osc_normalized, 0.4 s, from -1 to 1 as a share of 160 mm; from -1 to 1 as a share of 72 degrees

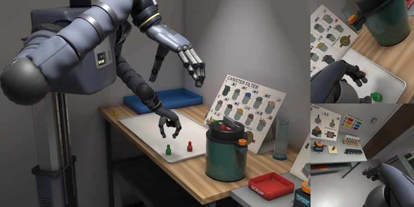R 447 -278 1362, 0 0 -100, 100 0 0, 96, tips 15 -12 123, 21 106 124, 4 106 125, -13 107 122, -28 104 102. L 260 328 949, 0 0 -100, -92 -40 0, 28, tips 15 -25 124, 24 -68 125, 6 -68 126, -10 -40 66, -21 -39 60. Base. Camera 667 -1116 1578, -29 91 -31, 95 31 -1

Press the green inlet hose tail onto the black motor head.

[0.000, 0.000, 0.000, 0.000, 0.000, 0.000, -1.00, 0.000, 0.000, 0.000, 0.000, 0.000, 0.000, 0.000, 0.000, 0.000, 0.000, 0.000, 0.000, 0.000, 0.000, 0.000, -0.013, -0.003, -0.062, 0.000, -0.001, 0.008, 0.43, 0.000, 0.000, 0.000, 0.000, 0.000, 0.000, 0.000, 0.000, 0.000, 0.000, 0.000, 0.000, 0.000, 0.000, 0.000, 0.000, 0.000, 0.000]
